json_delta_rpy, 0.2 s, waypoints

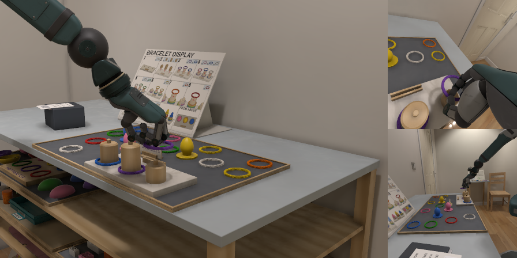R 512 88 894, -5 29 -95, 95 -27 -13, 0, tips 18 37 106, 19 53 108, 6 44 65. Base. Camera 551 -781 1135, 7 97 -23, 100 -7 0

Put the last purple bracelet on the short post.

{"arm": {"position": {"x": -6.3, "y": -8.8, "z": -5.1}, "rotation": {"roll": -0.3, "pitch": 1.1, "yaw": -1.0}, "thumb": {"thumb_x": 0.7, "thumb_y": 3.8, "thumb_z": -1.5}, "index": {"index_x": 0.0, "index_y": -3.0, "index_z": -2.0}, "middle": {"middle_x": 0.0, "middle_y": 0.0, "middle_z": -0.1}}}
